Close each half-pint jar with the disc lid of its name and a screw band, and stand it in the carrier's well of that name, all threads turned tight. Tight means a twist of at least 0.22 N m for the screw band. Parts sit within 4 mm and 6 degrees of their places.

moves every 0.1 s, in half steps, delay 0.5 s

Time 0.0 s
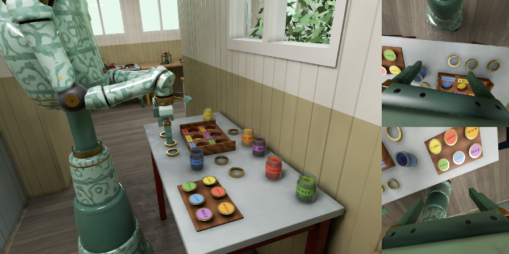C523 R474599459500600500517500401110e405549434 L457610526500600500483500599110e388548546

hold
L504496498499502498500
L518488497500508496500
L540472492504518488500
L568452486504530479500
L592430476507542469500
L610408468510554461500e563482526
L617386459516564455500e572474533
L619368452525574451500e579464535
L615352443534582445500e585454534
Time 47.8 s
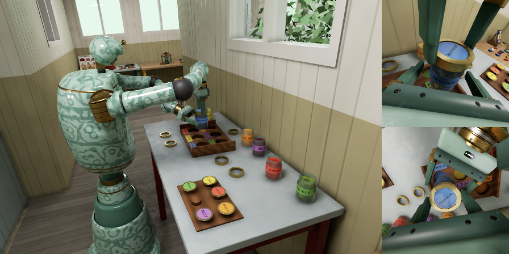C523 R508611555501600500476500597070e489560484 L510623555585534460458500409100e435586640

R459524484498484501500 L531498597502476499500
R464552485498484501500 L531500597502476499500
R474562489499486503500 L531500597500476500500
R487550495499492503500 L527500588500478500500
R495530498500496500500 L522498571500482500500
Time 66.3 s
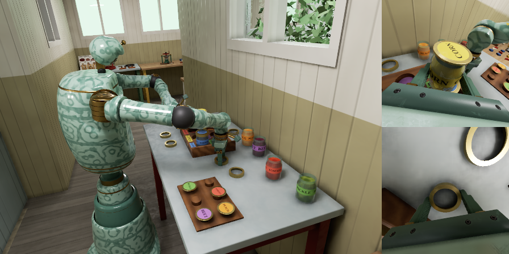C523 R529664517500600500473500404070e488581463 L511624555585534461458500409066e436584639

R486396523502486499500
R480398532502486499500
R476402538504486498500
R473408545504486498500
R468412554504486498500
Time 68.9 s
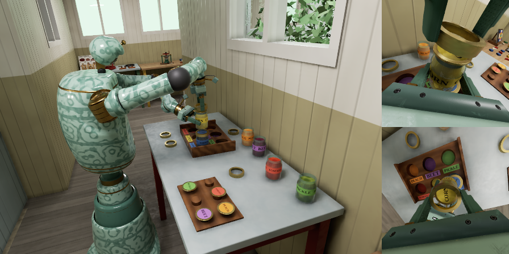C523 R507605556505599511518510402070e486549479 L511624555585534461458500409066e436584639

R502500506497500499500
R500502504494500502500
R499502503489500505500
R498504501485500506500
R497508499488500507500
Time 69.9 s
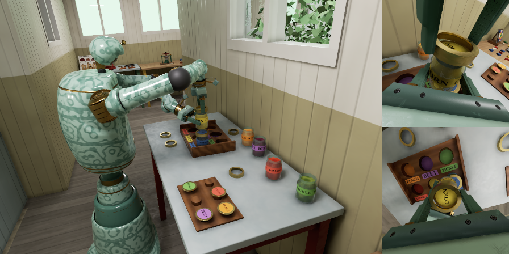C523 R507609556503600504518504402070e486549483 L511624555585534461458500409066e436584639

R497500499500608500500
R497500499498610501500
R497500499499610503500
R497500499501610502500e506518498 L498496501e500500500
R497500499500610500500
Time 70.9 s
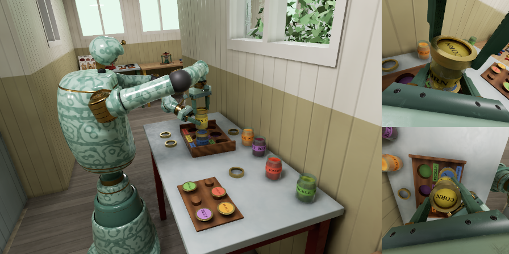C523 R507610556500600500412501453070e487553485 L511624555585535461458500409066e437584639

R497500499501610502500
R497500499501612502500
R497502499501610502500e504520500
R497502499498610501500
R498502501498612501500
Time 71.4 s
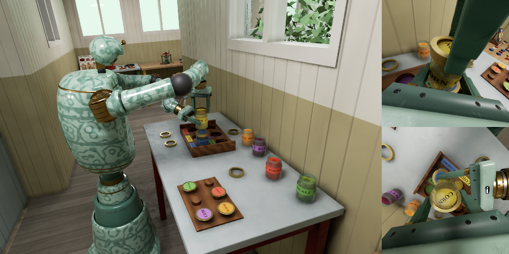C523 R507610556501600500413501550070e488556485 L511624555585535461458500409066e437583639

R497500499500610500500
R497502499500610500500e504528498
R499502498501610502500
R499502498501610502500
R499502498498610501500
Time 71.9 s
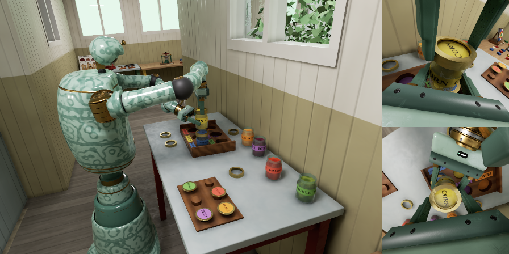C523 R507611556500600500497500600070e488560485 L511624555585535461458501409066e437584639

R497502499498610501500
R497502499498606501500
R499502498500590500500
R499502498500566500500
R499502498500536500500
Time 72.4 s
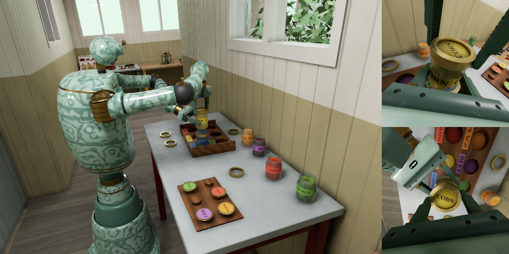C523 R507611556500600500583500556070e489565485 L511624555585535461458501409066e437584639

hold
hold
R497498499500500500500
hold
hold
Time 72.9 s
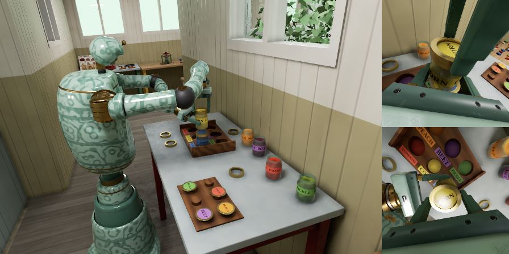C523 R507611556500600501597501474070e489570486 L511624555585535461458501409066e437584639

hold
R497498499500500500500
hold
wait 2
R498500501500498500512
hold
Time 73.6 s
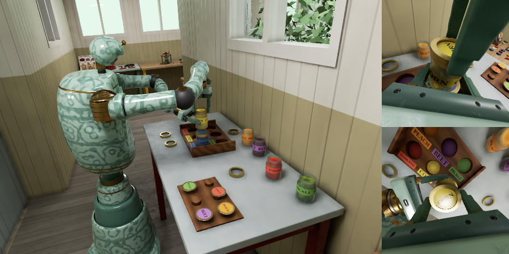C523 R507611556500600501595501468070e489570486 L511624555585535461458501409066e437584639

hold
R499498498500484500500
R499500498500462500500
R497502499499434498500
R498500501499410498500
R498498501502398499500
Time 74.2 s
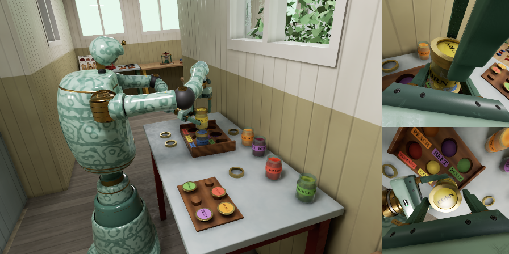C523 R507611556500600501595501468082e489570486 L511623555585534461458500409066e437584640

R498498501502394499500
R499498498501392497500
R499498498501394497500
R500498500502394499500
R498498501502394499500
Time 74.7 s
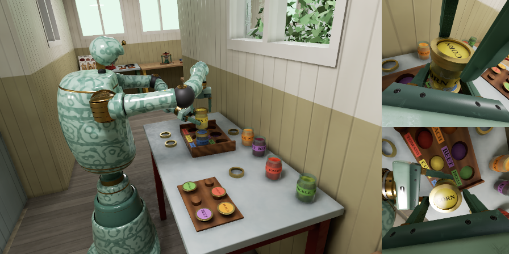C523 R507611556500600500599500512082e489567486 L511624555585534461458500409066e437584640

R498498501502394499500
R497498499501394497500
R500498500501394497500
R499498498502392499500
R498498501502392499500
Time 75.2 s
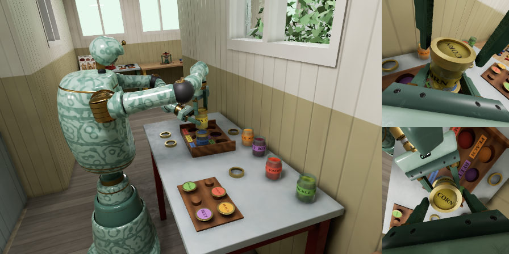C523 R507611556500600501545499589082e489562485 L511624555585534461458500409066e437584640

R498498501501394497500
R498498501501394497500
R497498499502394499500
R497498499502394499500
R497498499501394497500e499494503
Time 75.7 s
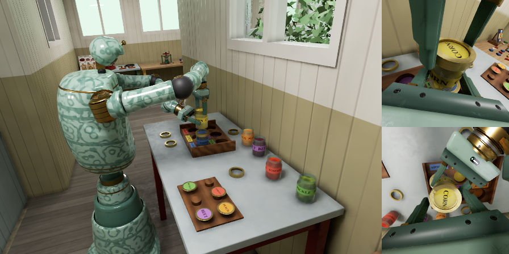C523 R507611556500600501452499588082e488558484 L511624555585534461458500409066e437584640

R498498501501392497500
R498498501500392500500
R499498498500392500500
R499498498501394497500
R497500499501394497500
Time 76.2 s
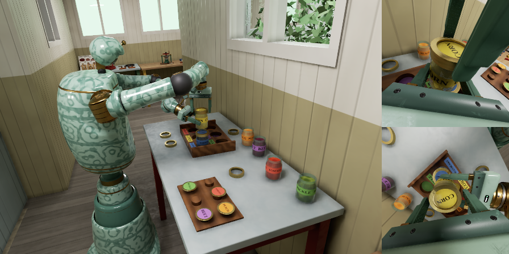C523 R507611556499600502400499509082e487555484 L511624555585534461458500409066e437584640

R498498501502394499500
R498498501502406499500
R498498501502426499500
R499498498500454500500
R499498498500480500500
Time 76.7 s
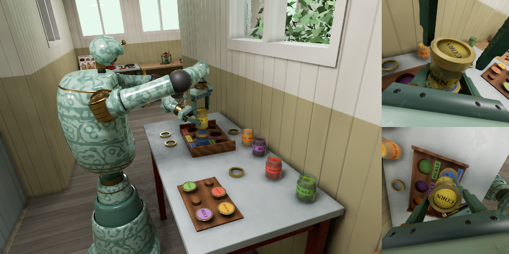C523 R507611556499600501437500422082e487552485 L511624555585534461458500409066e436584639

hold
R497500499499500498481
hold
R498498501500500500500
hold
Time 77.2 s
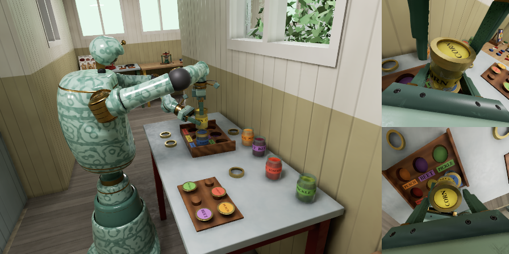C523 R507611556499600501506501400082e486550485 L511624555585534461458500409066e436584639

R498498501500500500493
R497498499500516500500
R497498499500538500500
R497500499500564500500
R498500501499588503500
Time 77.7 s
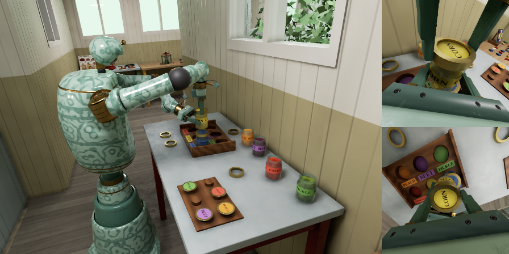C523 R507611556499600501508501400070e486550485 L511624555585534461458500409066e436584639

R498500501499600503500
R498498501499604503500e506514498
R497498499499606503500
R497500499499606503500
R497498499499606503500
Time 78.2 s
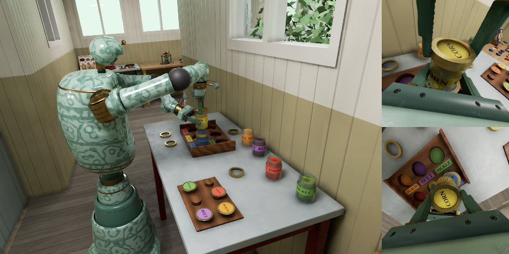C523 R507611556500600501482501402070e486551485 L511623555585534461458500409066e436584640

R497500499499606503500
R497500499499606503500
R497500499500606504500
R497500499502606504500
R497498499502606504500
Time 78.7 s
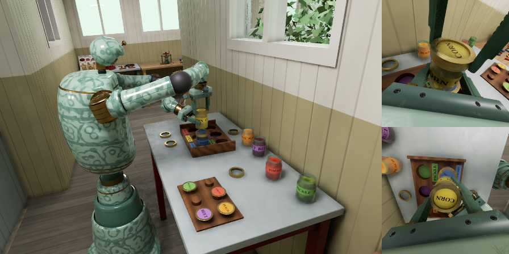C523 R507611556500600501410500457070e487554485 L511624555585535461458500409066e437584640

R497498499499594503500e503516501
R498500501499580503500
R498500501501560502500
R498500501501540502500
R498500501501528502500
